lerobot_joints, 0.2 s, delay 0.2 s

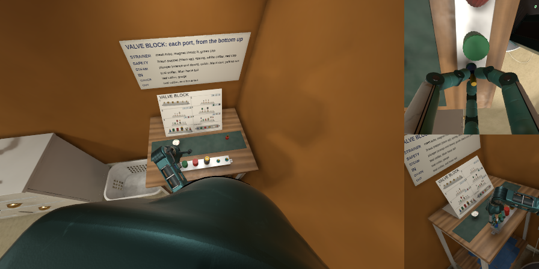R joints -56 5 103 -29 -87 -129, 315 268 74, -8 -1 -100, -100 -2 8, 12, tips 0 -12 152, 13 7 152, -15 9 153. Torso joints 812. Base. Head 20 57. Camera 96 24 844, 51 18 -84, 34 -94 0
{"j1.pos": -56.0, "j2.pos": 5.1, "j3.pos": 103.4, "j4.pos": -28.7, "j5.pos": -86.9, "j6.pos": -129.5, "grip.pos": 8, "thumb_x.pos": 0.0, "thumb_y.pos": -11.6, "thumb_z.pos": 151.6, "index_x.pos": 12.6, "index_y.pos": 7.3, "index_z.pos": 152.2, "middle_x.pos": -15.0, "middle_y.pos": 8.6, "middle_z.pos": 153.0, "t1.pos": 812.1, "forward.pos": 0.0, "left.pos": 0.0, "turn_left.pos": 0.0, "pan.pos": 19.7, "tilt.pos": 57.0}

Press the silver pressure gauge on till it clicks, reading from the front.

{"j1.pos": -56.0, "j2.pos": 5.3, "j3.pos": 103.9, "j4.pos": -28.7, "j5.pos": -87.5, "j6.pos": -129.8, "grip.pos": 13, "thumb_x.pos": 0.0, "thumb_y.pos": -16.5, "thumb_z.pos": 152.1, "index_x.pos": 15.4, "index_y.pos": 9.4, "index_z.pos": 152.3, "middle_x.pos": -15.5, "middle_y.pos": 8.9, "middle_z.pos": 152.0, "t1.pos": 812.1, "forward.pos": 0.0, "left.pos": 0.0, "turn_left.pos": 0.0, "pan.pos": 19.6, "tilt.pos": 57.0}
